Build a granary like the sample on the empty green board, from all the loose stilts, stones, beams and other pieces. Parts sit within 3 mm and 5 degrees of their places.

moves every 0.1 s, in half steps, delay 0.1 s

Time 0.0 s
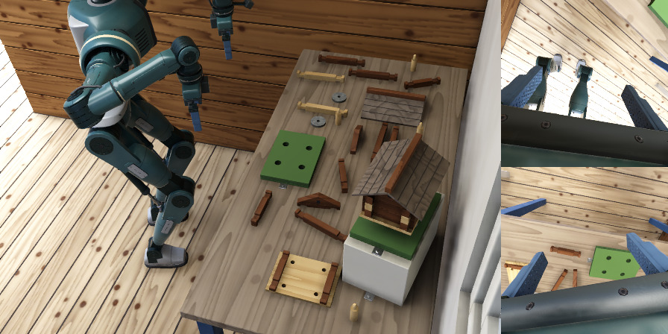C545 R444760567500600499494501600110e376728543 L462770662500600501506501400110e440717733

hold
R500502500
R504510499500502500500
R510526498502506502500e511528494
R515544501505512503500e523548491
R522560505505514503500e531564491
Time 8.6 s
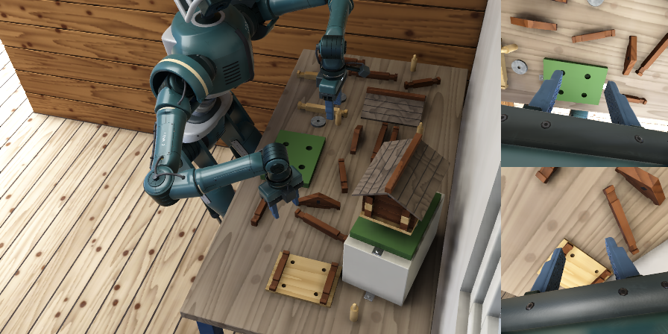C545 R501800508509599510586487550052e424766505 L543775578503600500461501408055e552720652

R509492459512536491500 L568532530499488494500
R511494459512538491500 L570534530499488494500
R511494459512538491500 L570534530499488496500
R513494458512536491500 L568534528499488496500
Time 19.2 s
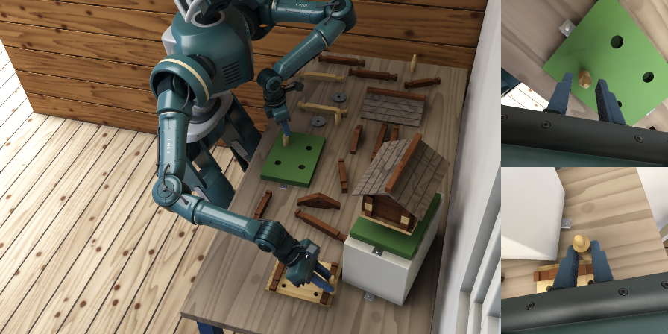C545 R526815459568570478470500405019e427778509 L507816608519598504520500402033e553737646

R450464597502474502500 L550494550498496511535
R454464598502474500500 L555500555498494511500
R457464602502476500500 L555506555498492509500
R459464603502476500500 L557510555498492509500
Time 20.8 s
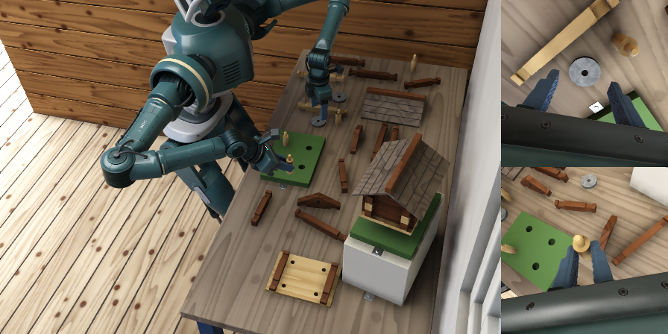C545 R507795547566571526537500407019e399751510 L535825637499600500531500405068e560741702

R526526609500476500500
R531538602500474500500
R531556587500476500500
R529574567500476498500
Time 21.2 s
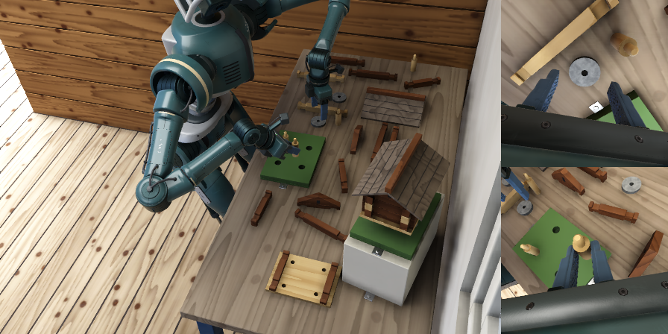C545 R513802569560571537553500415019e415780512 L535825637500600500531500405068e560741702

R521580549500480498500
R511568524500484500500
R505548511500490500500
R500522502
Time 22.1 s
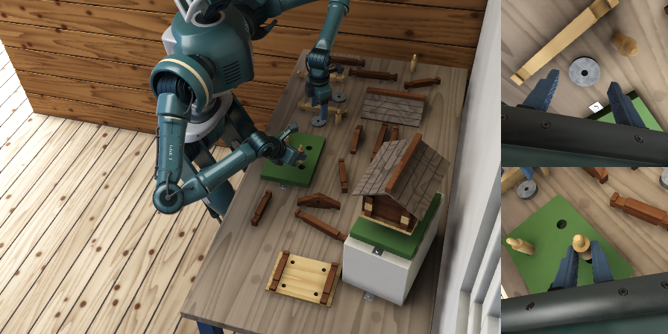C545 R517818578554571545564500423019e422793519 L535825637500600500531500405068e560741702

R501534494 L498534498
R501536496 L498544498
R500534498 L498542498
R500530500 L498534498
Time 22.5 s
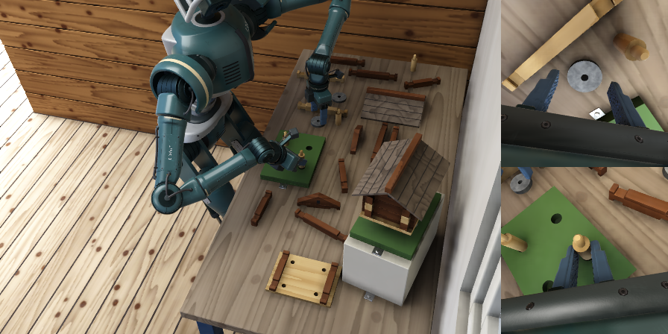C545 R517824576554571545564500423019e420794520 L534831637499600500531500405068e560745700

R498522500498500500500 L500522500
L500510500
hold
hold
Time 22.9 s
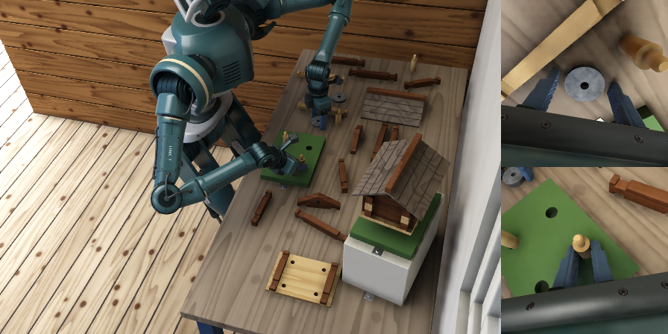C545 R517828577555571545564499423019e419795521 L534836637499600500531500405068e561748698

hold
R500504500500500502514 L500500500500500500460
L500500500500500500460
L500500500500500500460
L500500500500500500460
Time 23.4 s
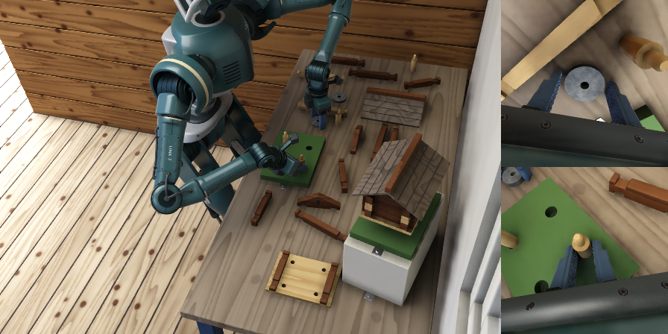C545 R517829577554571545564500423027e419795521 L534836637499600500531500405057e561748698

L500500502500500500490
L500500500500500500490
R500488500 L500492500500500500490
R500464500 L497478497
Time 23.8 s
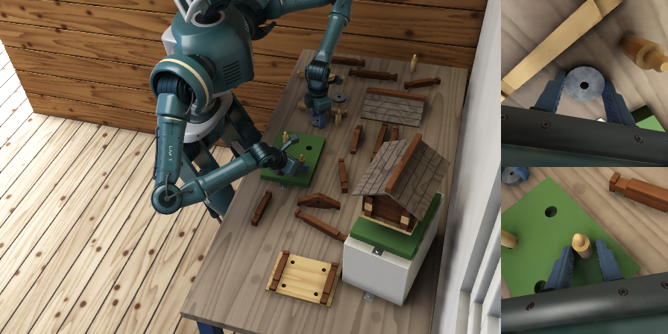C545 R517829577554571545564500423033e419795521 L534836637499600500531500405051e561748699

R504440499498500502500e505494493 L490464490e502476491
R509420496495500505500e541482481 L476452477500496500500
R533428491490502512500 L466448465
R566456481483504524500 L458448458500496500500
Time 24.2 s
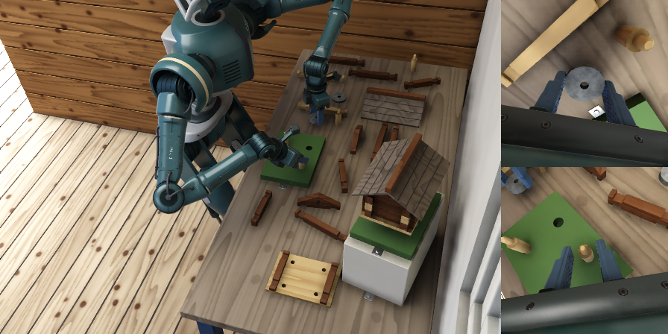C545 R518817576553572544564500423033e423793519 L532829635500600500533500405051e561744697

R591480476480504529535 L457448454500494500500
R603496473476506530500 L453450453500494500500e504472434
R602508471476506530500 L452454451500494500500e498472427
R604514471476506530500 L450456450500494500500e496474427
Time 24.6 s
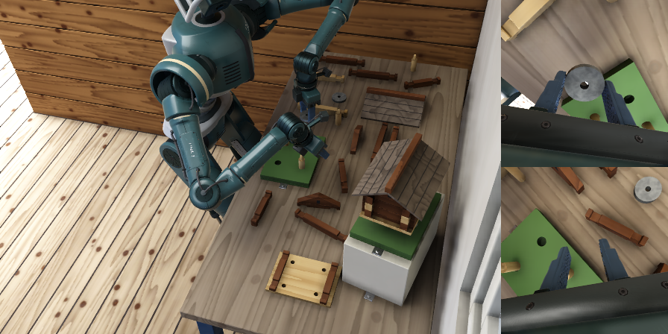C545 R534811572540586532561501421045e452791520 L523819626500600500536500407051e562739684

R600520470476506530500 L450460448500494502500e492478428
R601524467476506530500 L447464446498496502500
R596528469477506528500 L450476450498496500500
R584530473478506523500 L456494458500496500500
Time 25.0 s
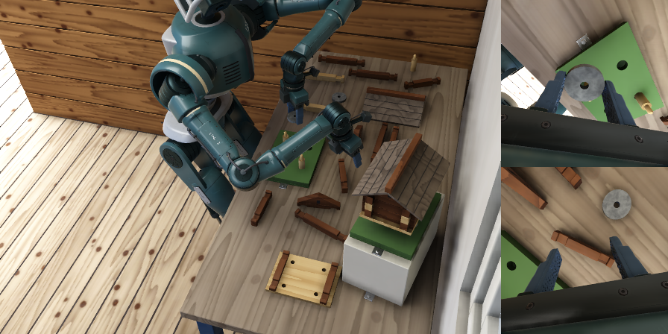C545 R555815566520597516558502418068e478782530 L512810615500600500540500408051e560734668

R573530476480506521500 L464508465500496500500
R559534479483506518500 L474520475
R543538482487504515500 L487526487498498500500
R524530489492502508500 L495522495
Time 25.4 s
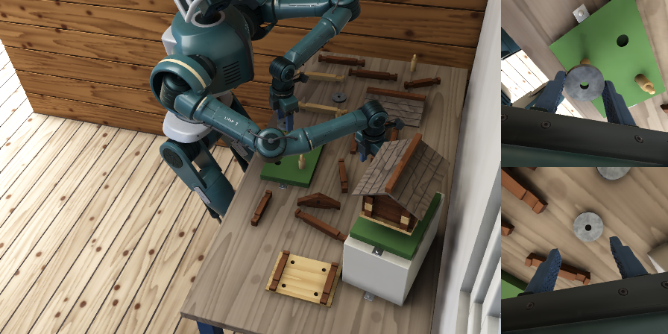C545 R571821562503600503554501416068e496772546 L505811607500600501542500409051e558735656

hold
R502506498498500498500
hold
R500504500 L502500502
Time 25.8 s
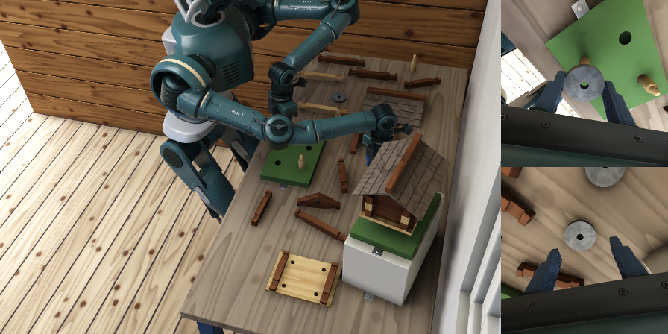C545 R573824560499600500553500416068e500769553 L504814607500600500542500409051e557737655

R500514502 L504504501
R499526504 L505510503
R497540507502500500500 L505520503
R497546507502498498500 L502530502
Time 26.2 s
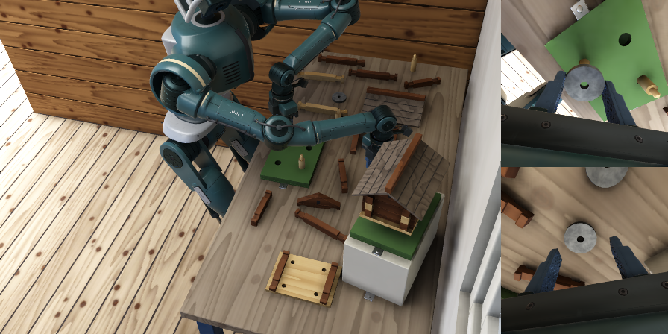C545 R573827561499600499554500416068e500770554 L505815607500600500543500409051e558738655

R497544505 L500534498
R498532502 L500532500
R498518502 L500520500
R500508502
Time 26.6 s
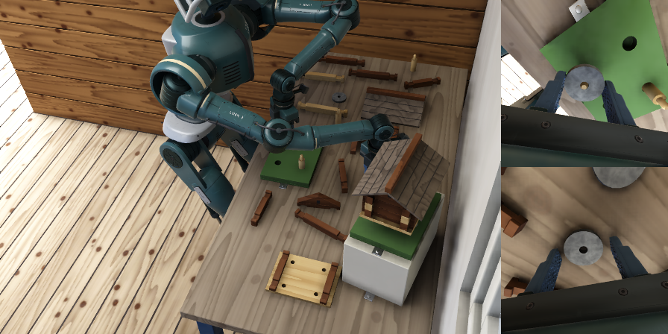C545 R573836562500600500554500416068e499774555 L505821607500600500542500409051e558742655

L500502500
hold
R500504500500500500460 L500502500500498500514
R500502500500500500460
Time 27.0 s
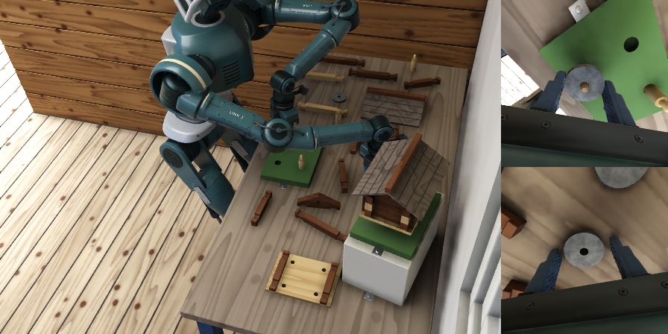C545 R573836562500600500554500416067e499774555 L505822607500600500542500409051e558742655

R502502500500502500460
R502502498500502500460
R502502498500500500490
R500502498500500500490
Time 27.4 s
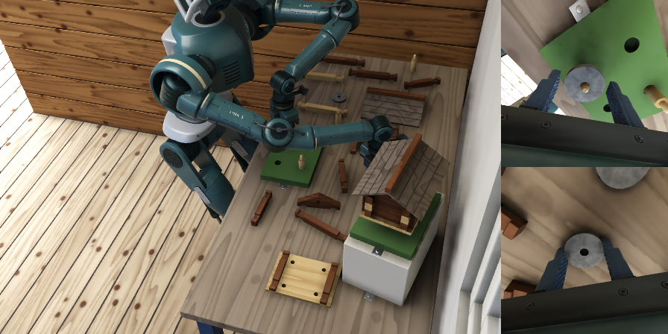C545 R573836562499600501554501416047e499774555 L505822607500600500543500410065e558743654

R500502498498500500490
R498490498500500500490 L505484503
R496476501 L512464510500502500500
R483458506500498500500 L537458529
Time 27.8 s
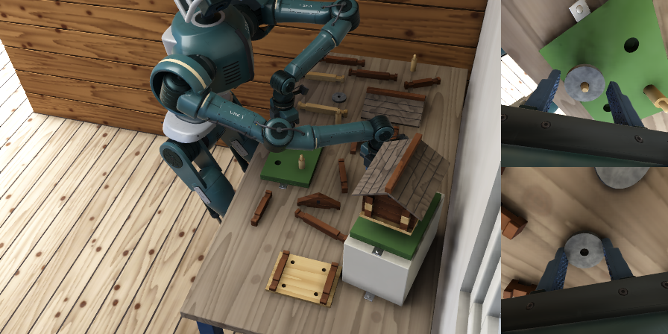C545 R573836562499600500554501416047e499774555 L505821607500600500543500410065e558742655

R462448514500496500500 L564466549500502500475e520468592
R442450517500496500500 L583476562e516474611
R431456519500496502500 L586484565502502500500e512482618
R427460520502496502500e459522454 L588490567502504500500e502492620
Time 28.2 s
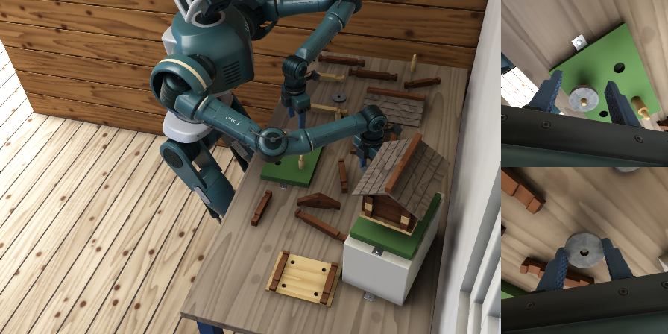C545 R566826564500600500556500417047e494775545 L517814616500600500542500409055e561736672

R423464523502496502500e460516458 L589492569e492496621
R423470523500496502500e465498452 L588494567e486500614
R421470523500494502500e468478448 L591494568502502500500e479504607
R419474522e468468450 L588496567e472508596
